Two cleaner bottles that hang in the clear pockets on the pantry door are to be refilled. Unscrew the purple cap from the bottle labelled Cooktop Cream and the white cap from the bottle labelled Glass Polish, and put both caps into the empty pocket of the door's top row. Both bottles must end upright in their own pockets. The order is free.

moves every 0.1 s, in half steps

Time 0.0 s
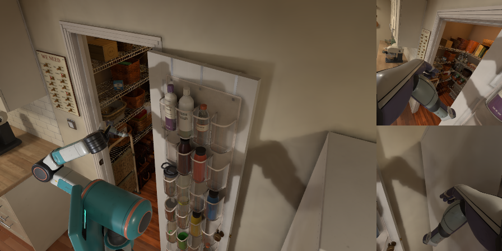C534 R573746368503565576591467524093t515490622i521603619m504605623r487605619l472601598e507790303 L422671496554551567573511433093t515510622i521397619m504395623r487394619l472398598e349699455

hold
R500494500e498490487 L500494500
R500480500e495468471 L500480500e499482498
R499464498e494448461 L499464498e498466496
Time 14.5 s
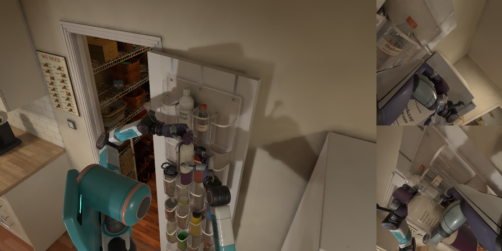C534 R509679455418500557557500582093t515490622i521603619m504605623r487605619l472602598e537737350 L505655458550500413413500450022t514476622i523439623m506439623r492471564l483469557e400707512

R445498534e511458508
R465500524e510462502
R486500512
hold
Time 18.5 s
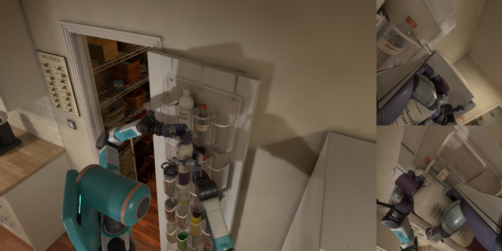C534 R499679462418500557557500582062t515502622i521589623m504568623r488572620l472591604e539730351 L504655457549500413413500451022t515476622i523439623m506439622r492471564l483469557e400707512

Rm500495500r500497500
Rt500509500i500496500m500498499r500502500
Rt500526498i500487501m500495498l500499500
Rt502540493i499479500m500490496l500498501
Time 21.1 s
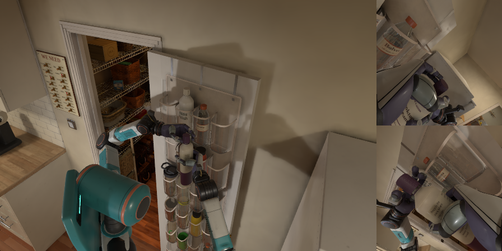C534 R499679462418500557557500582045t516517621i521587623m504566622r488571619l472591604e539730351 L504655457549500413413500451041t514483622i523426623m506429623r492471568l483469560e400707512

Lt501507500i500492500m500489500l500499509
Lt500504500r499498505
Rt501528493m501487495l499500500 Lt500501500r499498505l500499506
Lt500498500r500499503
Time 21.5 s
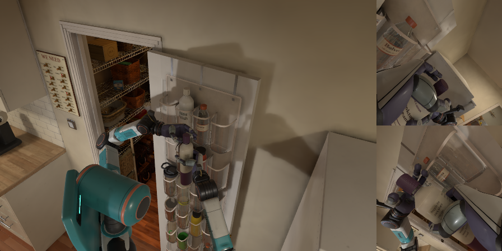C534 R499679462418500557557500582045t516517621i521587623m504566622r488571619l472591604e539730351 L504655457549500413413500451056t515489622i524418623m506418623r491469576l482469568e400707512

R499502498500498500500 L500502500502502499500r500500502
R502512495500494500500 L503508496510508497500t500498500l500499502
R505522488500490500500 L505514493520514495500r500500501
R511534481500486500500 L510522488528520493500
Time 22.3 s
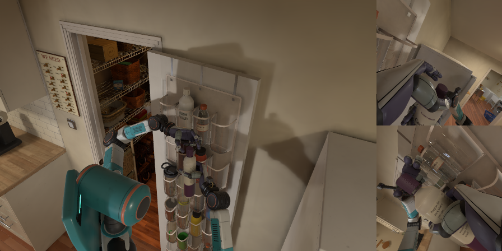C534 R502693454408500538538500592045t516517621i521587623m504566622r488571619l472591604e535743348 L508665453524533409404523483054t515487622i524418623m506418623r492469578l481468570e409705514

R511546477501478502500 L516530479539528489500
R513546476500478500500 L517530476539528489500
R513544476500478500500 L517530476539528489500
R513546476500480500500 L519532475539528489500
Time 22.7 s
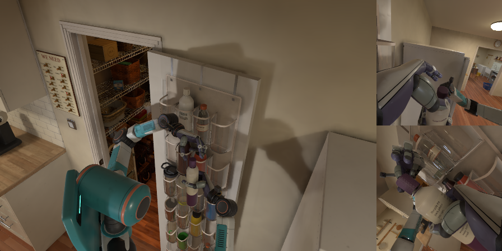C534 R505703448403498523523500597045t516516621i521587623m504566622r488571619l472591604e531752348 L512673448509558419406531512054t515487622i524418623m506418623r492469578l481468570e421703516

R513546476500480500500 L518536473539526489500
R512544474500478500500 L516538470539526489500e558484496
R510544475500478500500 L515540468539528489500e557484494
R510546475500480500500 L514542466538528490500e558486491
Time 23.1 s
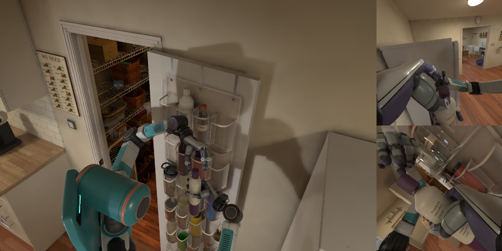C534 R508714442400498507507500600045t515516621i521587623m504566622r488571619l472591604e528757349 L515683442499579439414531541054t515487622i524418623m506418623r492469578l481468570e435700515

R513546476500480500500 L516546465538528490500e557486489
R514544475500478500500 L516548465539528489500
R513544476500478500500 L514552466539526489500
R513546476499480498500m501488496r500495499l500501500 L512556465539526489500
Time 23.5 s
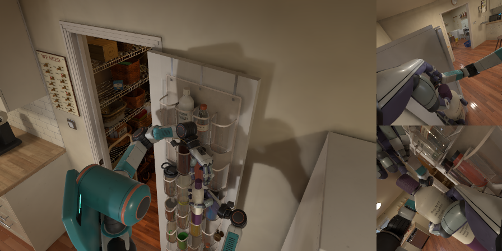C534 R511724436400498491491500600045t515516621i521587623m504566622r488571619l471591604e526759350 L519695436496594466428521566054t515487622i524418623m506418623r492469578l481468570e447698512

R513546476499480498500 L510556466539528489500
R512544474500478500500 L511556468538528490500
R511542477500480500500 L513556471536524491500
R509532482500486500500 L509546478528520493500
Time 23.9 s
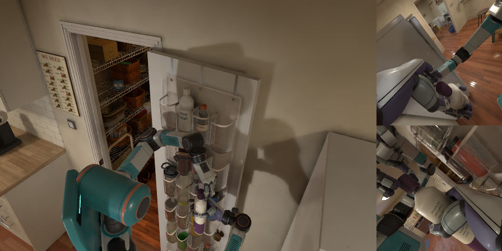C534 R514734431403497476476500597045t515516621i521587623m504566623r488572619l472592603e525760352 L522708430498600494443504582054t515487622i524418623m506418623r492469578l481468570e459696508

R505520488500490500500 L504530485518514496500e521488487
R502510495 L501514493510506497500e508490494
hold
hold
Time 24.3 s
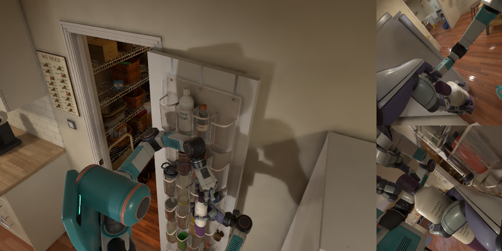C534 R514736429404497473473500596045t515516621i521587623m504566623r488572619l472592603e525760352 L522711429500600501447499585054t515487622i524418623m506418623r492469578l481468570e462695507

Rt501528494r500494499l500501500
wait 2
R498498501
Ri498479500r501495499l501498501 L501500502
hold
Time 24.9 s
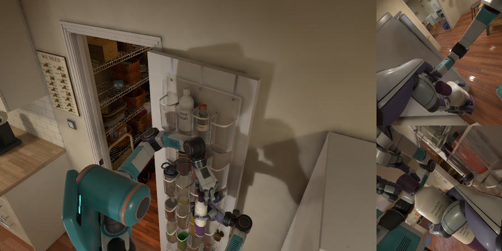C534 R514736430404497473473500596045t515516621i521587623m504566623r488572619l472592603e525760352 L522711430500600500447500585054t515487622i524418623m506418623r492469578l481468570e462695507

hold
hold
L495500503t500498500m500502500
L491502504t500495500i500503500m500506500
L491502504t500492500i500507500m500509500
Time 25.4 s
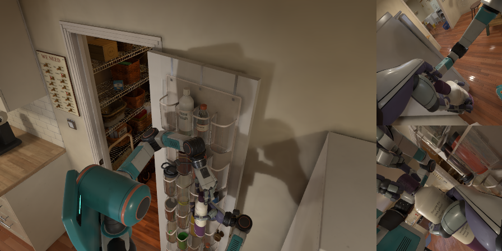C534 R515736430404497473473500596045t515516621i520587623m504566623r488572619l472591604e525760352 L522711430500600500447500585051t515485622i523418623m506420623r492469578l481468570e461695507

Ri500479500r500494499l499500500 L493500504t500490500i500510500m500510500
L496500502i500509500m500511500
Lt500495500i500509500m500511500
Lt500496500i500507500m500505500
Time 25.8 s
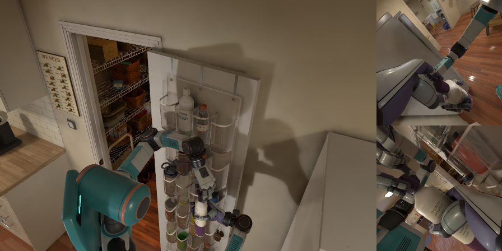C534 R514736430404497473473500596045t516516621i521587623m504566623r487571619l472591604e525760352 L521711431500600500447500585030t515476622i524430623m506432623r492469578l481468570e460696508

Lt500494500i500507500m500499500
Rr501496499 Lt500496500i500506500
Lt500498500i500502500
Lt501486495i499510498m499510497r500500498l501500499
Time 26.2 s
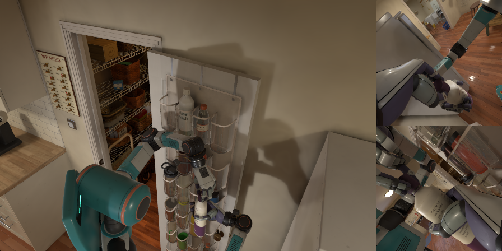C534 R514736430404497473473500596045t516516621i521587623m504566623r488572619l471591604e525760352 L521711431500600500447500585025t515473622i524434623m506432623r492469578l481468570e460696508

Rr500494499 Lt503473489i498517496m499517494r500501496l502501496
hold
Li497517496r500501496l502501496
Lt503476490i497515496m500512495r500501496l502500496
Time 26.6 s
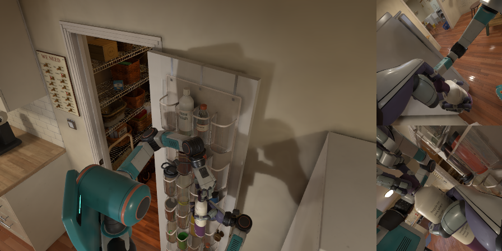C534 R514736430404497473473500596045t516516621i521587623m504566623r487571619l471591604e525760352 L521711431500600500447500585021t515472622i524436623m506436623r492470574l483469566e460696508

Lt503478491i497514496m500511496r500501496l501501496
Rr501496499l500501500 Lt502479492i498512497m500510497r500501496l501501496
Lr500501496l501501496
Lt503477491i498514496m500511496r500501496
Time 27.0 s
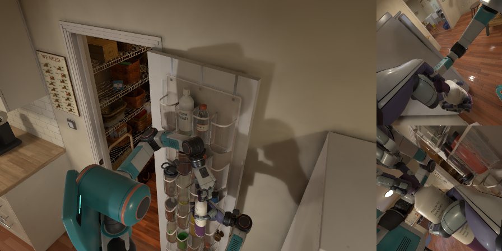C534 R514736430404497473473500596045t516516621i521587623m504566623r488571619l471592603e525760352 L521711431500600500447500585021t515472622i525436623m506435623r492471569l484470560e460696508

Rr500494499 Lt502482494i498512498m500509497r500501496l500500498
R500500500m500489496r500495499l501498501 Lr500501496
R500500500500504500500m500488496l501499500 L498502501500492500500t502481493i497512497r500500496l500499499
R501502502500508500500 L501502502500484500500t502482494i497511498m499508497
R501502502502510499500 L501502502500480500500t503483495l500499499
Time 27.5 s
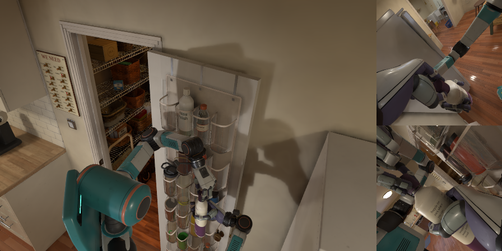C534 R515736430403497476476501597045t516516621i521587623m504566623r487571619l472591604e525760352 L522712431500600500442500582021t514472622i524436623m507435623r492472566l483470557e459695508

R498502501502510499500 L497502499500480500500t504482494r500500497
R498502501500510500500e500504482 L498502501500480500500t506480493m500510496
R501504502500510500500t499528494r501496499l500498501 L502504504500478500500t508478492i498511497m500511495r500499498
R504504503502510499500 L503504505500478500500t510478492m499512495
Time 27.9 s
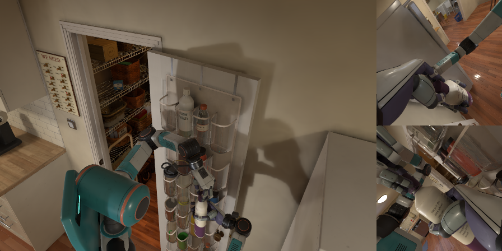C534 R515737431402497483483501599045t516516621i521587623m504566623r488571619l472591604e525761348 L521713431500600500430500572021t509472622i524437623m507434623r492472564l483469556e458694508

R502504504502512499500r501495499l499500500 L503502505500478500500t512478492
R499502503502512499500 L499502503502478499500t513476491i497512497m499514494
R500502500502512499500 L498502501502478499500t514474490i497513497m499515494
R500502500502512499500t498528494l501498501 L501502502500478500500t514473489i497514496m499516493
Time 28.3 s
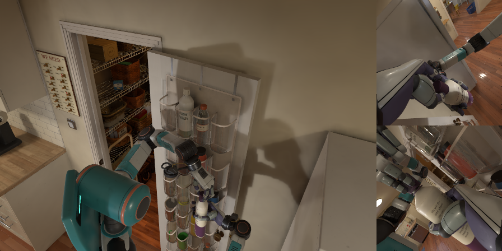C534 R515738432401498490490501599045t516516621i521587623m504566623r488571619l472591604e524763346 L522713432500600500420500560020t509471621i525438623m506434623r492471564l483469557e456693509

R502504499503514501500 L502502504500478500500t515474490m499516494
R503504501503514501500 L502504504500476500500t516476491i497511497m499514494
R501504502502516499500 L502504504500472500500t518478492
R502506504502520499500 L502504504502466499500t517479492i497509497m499514494
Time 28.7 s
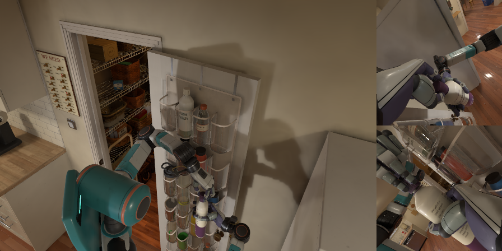C534 R516739433400497498498501600045t516516621i520587623m504566623r488571619l472589604e523765343 L522715432500600499411500546020t508471621i525439623m506433623r492471564l483469557e456692509

R502506504502522499500l499500500 L503506505503458501500e502478495
R504508503502524499500 L503506505501454502500m499514495
R504508504503526501500 L502506504500452500500t511476491i496514497
R505508506502526499500i500477500l499500500 L502508504502450499500t503473489i496519495m500513495
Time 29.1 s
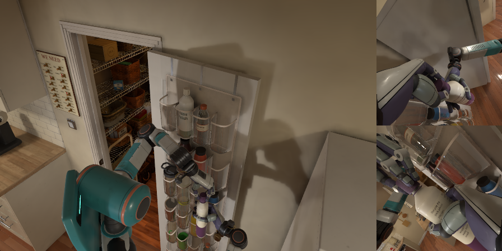C534 R517740435401498512512500599045t515516621i521587623m504566623r488571619l472590604e520769337 L523716433499600500402500519020t522471622i525435623m505437622r492471564l483469557e457688507

R504510507500526500500 L502508504502450499500t500473488i496521494
R505510506501526502500 L504508503500452500500t497475490i497519495m501511495
R505508506501524502500i499480500r500494499 L504508504500452500500t496476490i498518495m500510495
R505508506500524500500 L503508505500452500500t495477491i499517496m500509496e528474475
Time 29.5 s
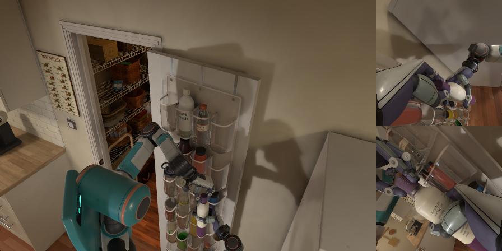C534 R518743437406497533533500594045t515516621i521587623m504566623r488571619l472590604e516773331 L524718435500600500403500477020t523471622i523435623m506437622r492471564l483469557e463684503

R504508504500524500500t500528494i499478500 L503508505500450500500t496478492i498515496e529472472
R503508505500524500500 L503506505502450499500t497479492e532476470
R504508504500524500500 L502508504502452499500i497513496m501509496e525468470
R505508506501524502500 L504508503500454500500t499479492i498511497e514452466
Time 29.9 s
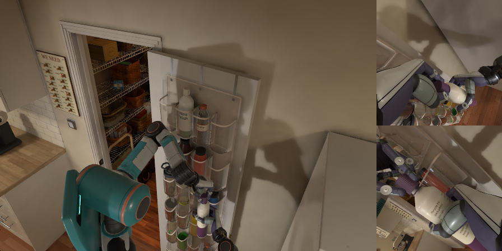C534 R520745439413498550550500587045t515516621i521587623m504566623r488571619l472590604e513775326 L525720436500600500418500443021t518473622i523437623m506437623r492471564l483469557e469677496

R503508505501522502500 L503508505500454500500e509444460
R503508505500520500500 L500506504502458499500t501477492i499512497e508450462
R503506505500518500500 L502506504500464500500t501475491m499511496e507458465
R504506503501516502500 L502504504500472500500t502474490i498513496m499512495e502462468
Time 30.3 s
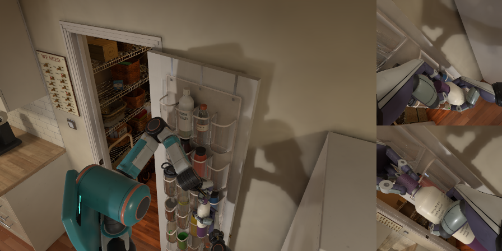C534 R521747441422498563563500578045t515516621i521587623m504566623r488571619l472590604e510776322 L526722437500600500440500420021t516473622i524437623m506435623r492471564l483469557e471667489

R503504501501512502500t501528494i500479500r500495499l499500500e497500486 L501502502500478500500e500466473
R500502500500506500500 L500500500500488500500t503475491i497513497
Ri499478500 L500498500502496499500t503473489i497514496m500514494
Lt504471488i497515496
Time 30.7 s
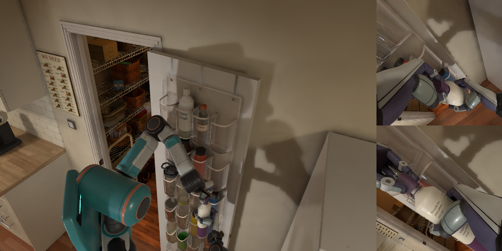C534 R522747442426498567567500574045t515516621i521587623m504566623r487571619l471591604e510776320 L526723437500600500449500414021t515472622i524437623m506435623r492471564l483469557e471662485

Ri499480500 L496498502t504473489
Lt503473490i497514496
Ri500478500
R502500499 L502500499500500500500t501486496i498507498m500507497
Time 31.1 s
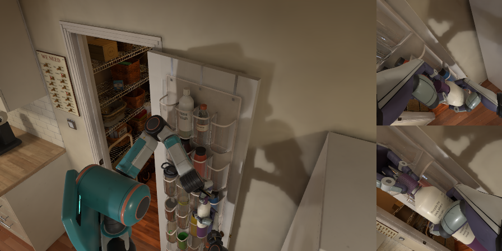C534 R521747442426498567567500574045t515516621i520586623m504566623r487571619l471591604e510776320 L526723437500600500449500414021t515472622i524437623m506435623r492471564l483469557e471662485

Lt500499500i500499500m499500500r500500499
L497498499t500501500m500499500r500500499
Lr499500500
Lt500500499i500499500m501499499r499500500
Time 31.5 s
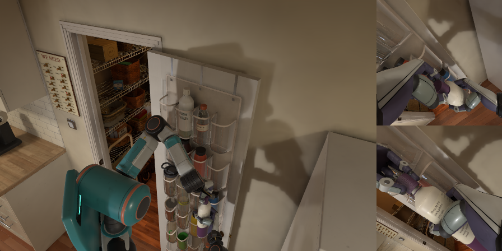C534 R521747442426498567567500574045t515516621i521587623m504566623r487571619l471591604e510776320 L526723437500600500449500414025t515475622i525435623m506433623r492471564l483469557e471662485

Lt500501499r500499500
Lt500504500i500495500m500495500r500500501l500500501
Lt500508500i499489500m500492500r500500505l500500502
Lt500509500i499488500m500490500r500501506l500500509
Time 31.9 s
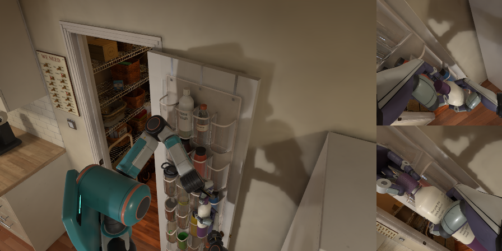C534 R522747442426498567567500574045t515516621i521587623m504566623r487571619l471591604e509776320 L526723437500600500449500414038t515480622i524427623m507427623r492471567l482469558e471662485

Lt500510500i499489500m500490500r499498510
Lt500510500i500490500m500490500r499498508l500499509
Lt500510500i500490500m500489500
Lt500509500i500491499m500491500r500499503l500499505
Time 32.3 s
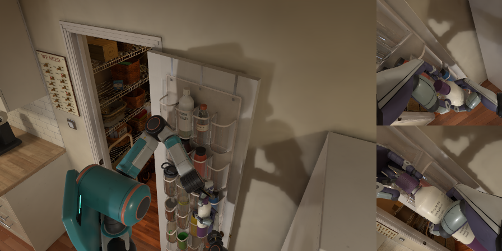C534 R522747442426498567567500574045t515516621i521587623m504566623r487571619l471591604e509776320 L526723437500600500449500414060t515491622i524415623m507416623r491469576l482469568e471662485

Lt500505500l500499502
Lt500502500l500499502
hold
L496498500
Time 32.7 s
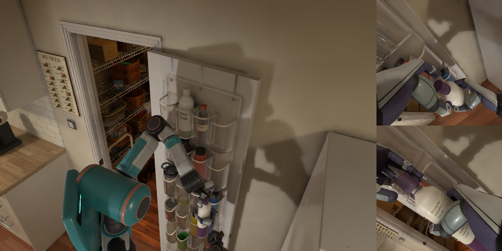C534 R522747441426498567567500574045t515516621i521587623m504566623r487571619l471591604e509776320 L526723437500600500449500414070t515495622i524410623m507410623r492469578l482468570e471662485

hold
R500498500500496500500 L498498501500506500500
R500496500500492500500 L500494500500514500500
R496494497500488500500 L499486498500524500500
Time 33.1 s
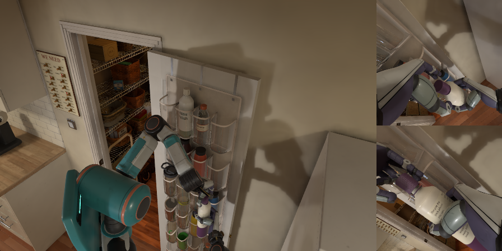C534 R521747441423497564564500577045t515516621i521587623m504566623r487571619l471591604e510776321 L526722437500600500443500418070t515495622i524410623m507410623r492469578l482468570e470663486

R493492495500484500500 L496476496500534500500
R493490495500480500500 L493468495500540500500
R495490494500480500500 L493464495500542500500e463502525
R495490494500480500500m501487495l501500500 L496464496500542500500e463504525
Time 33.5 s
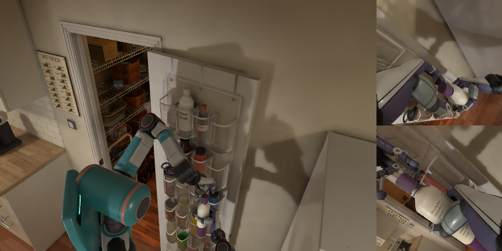C534 R520745440415497552552500585045t515516621i521587623m504566623r487571619l471591604e512775325 L525715436500600501421500439070t515495622i524410623m507410623r492469578l482468570e464663491

R495492494500480500500 L496466496500540500500e469510527
R495492494499482498500 L496474496500536500500e476512523
R496494496499486498500 L496486497498528501500
R498496496500492500500 L499494498498518501500
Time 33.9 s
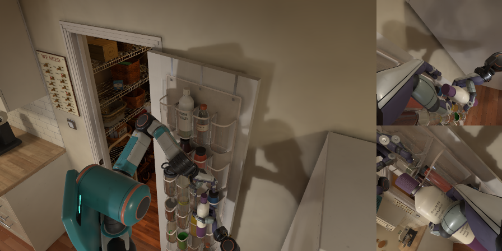C534 R519744438409498541541500591045t515516621i521587623m504566623r487571619l472591604e515773328 L524710435500600500408500460070t515495622i524410623m507410623r492469578l482468570e458666496

R499498498
L499498498
hold
hold
Li500499500
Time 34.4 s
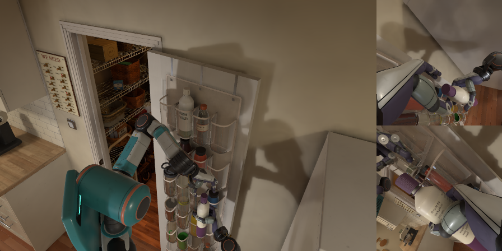C534 R519744438409497541541500591045t515516621i521587623m504566623r487571619l472591604e515773328 L524710435500600500408500462070t515495622i524410623m507410623r492469578l482468570e458667497

Lt500503501i498496499m499511499
Lt500509501i495491498m498530490
Lt500512500i494489496m499543476
Lt500511500i494491497m500540469
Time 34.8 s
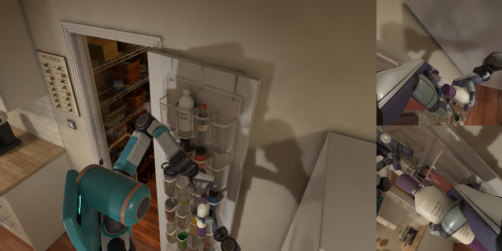C534 R519744438409497541541500591045t515516621i521587623m504566623r487571619l472591604e515773328 L525710435500600500408500462066t515505623i518400620m505448607r492469578l482468570e458667497

Lt500507499m502523475
Rt501528494i499479500l499500500 Li498498499m501509487
Lm500503494
hold
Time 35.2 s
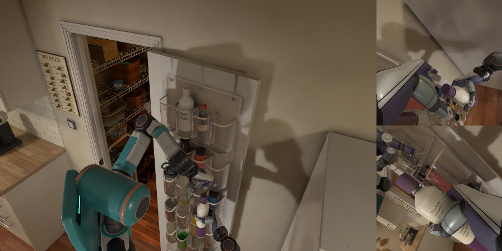C534 R518744438409498541541500591045t515516621i521587623m504566623r487571619l471591604e515773328 L524710435500600500408500461065t515510622i515397619m506463588r492469578l482468570e457667497

R502498499500496500500 L501498497500506500500t500496500i500503501m500501498
R500496496500492500500 L500496496500518500500t500493500i500506502
R496492496500486500500 L496494497500530500500t500490500i500509502
R494490496500480500500 L494492496500538500500t500489500i500510502
